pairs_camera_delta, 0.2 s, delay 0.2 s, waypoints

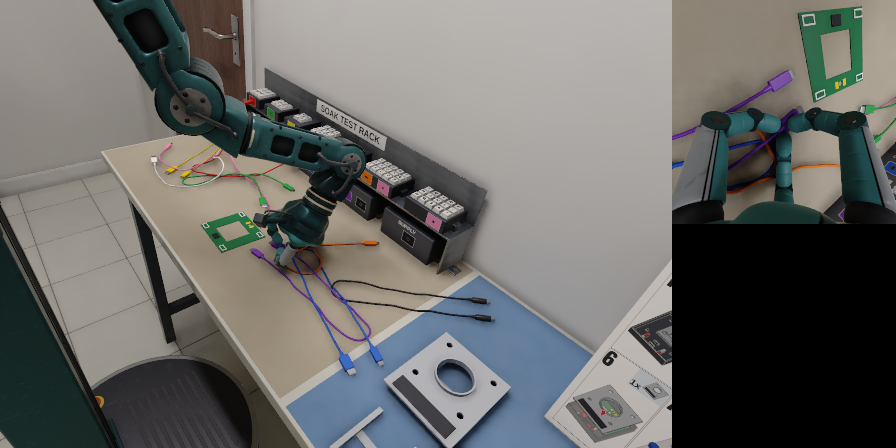R -112 50 831, -49 47 74, 19 -77 61, 12, tips 0 -14 137, 12 7 137, -13 7 136. Base. Camera 554, 9 -79 -60

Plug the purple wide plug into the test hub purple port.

position x=-3 y=+1 z=+1 rotation rx=+0.0 ry=-0.3 rz=+0.5 grip=-12 thumb thumb_x=+0 thumb_y=+5 thumb_z=-2 index index_x=-6 index_y=-4 index_z=-3 middle middle_x=+5 middle_y=-3 middle_z=-2 | base forward=+0 left=+0 turn_left=+0.0
